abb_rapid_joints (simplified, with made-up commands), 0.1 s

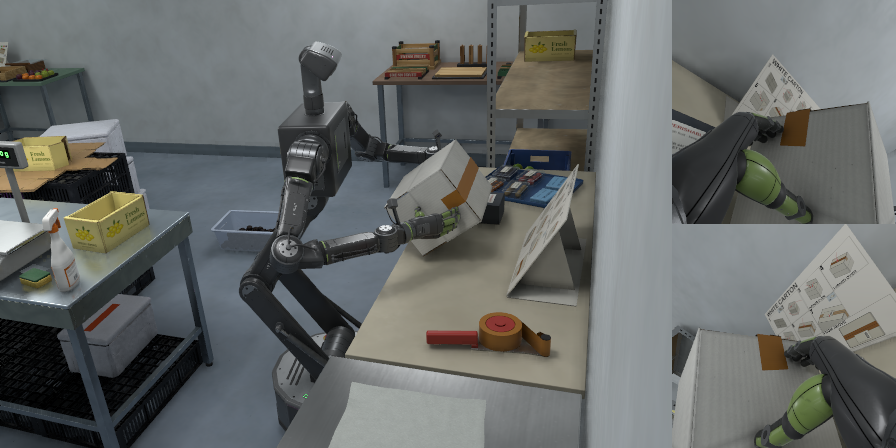R joints -8 55 -15 119 139 -12 -4, 422 -155 997, 15 99 -4, 99 -15 3, 96, tips 16 -12 122, 21 105 124, 4 109 125, -12 107 121, -28 104 102. L joints 9 49 -19 103 134 -36 3, 455 153 996, -9 -99 -4, -100 9 -3, 96, tips 15 12 123, 22 -106 124, 4 -108 125, -12 -107 121, -28 -104 103. Torso joints 435. Base. Camera 603 -2005 1845, -24 87 -42, 97 22 -9
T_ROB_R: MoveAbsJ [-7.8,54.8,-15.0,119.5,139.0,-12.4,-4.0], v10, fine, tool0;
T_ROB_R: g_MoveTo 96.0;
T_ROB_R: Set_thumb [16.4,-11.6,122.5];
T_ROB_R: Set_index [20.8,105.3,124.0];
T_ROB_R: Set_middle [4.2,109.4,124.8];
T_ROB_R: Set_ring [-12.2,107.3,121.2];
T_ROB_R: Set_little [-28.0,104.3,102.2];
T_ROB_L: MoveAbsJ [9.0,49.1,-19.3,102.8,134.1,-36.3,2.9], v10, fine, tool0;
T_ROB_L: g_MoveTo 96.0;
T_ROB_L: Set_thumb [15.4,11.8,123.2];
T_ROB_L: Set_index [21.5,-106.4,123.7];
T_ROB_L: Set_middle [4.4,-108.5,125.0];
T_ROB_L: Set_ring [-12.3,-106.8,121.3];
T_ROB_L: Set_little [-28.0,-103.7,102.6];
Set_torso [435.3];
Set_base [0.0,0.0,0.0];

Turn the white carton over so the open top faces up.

T_ROB_R: MoveAbsJ [-0.7,62.4,-24.8,116.2,140.9,-13.3,12.9], v400, fine, tool0;
T_ROB_R: g_MoveTo 89.1;
T_ROB_R: Set_thumb [16.5,-7.6,123.5];
T_ROB_R: Set_index [21.1,105.7,124.3];
T_ROB_R: Set_middle [5.2,96.4,127.8];
T_ROB_R: Set_ring [-12.2,107.1,121.3];
T_ROB_R: Set_little [-28.0,104.3,102.4];
T_ROB_L: MoveAbsJ [16.2,54.7,-33.6,105.1,129.8,-29.3,23.1], v600, fine, tool0;
T_ROB_L: g_MoveTo 89.2;
T_ROB_L: Set_thumb [17.0,10.7,123.8];
T_ROB_L: Set_index [21.5,-105.4,123.7];
T_ROB_L: Set_middle [5.2,-101.5,127.0];
T_ROB_L: Set_ring [-12.2,-106.9,121.2];
T_ROB_L: Set_little [-28.2,-104.1,102.7];
Set_torso [436.4];
Set_base [-0.1,-0.1,0.0];
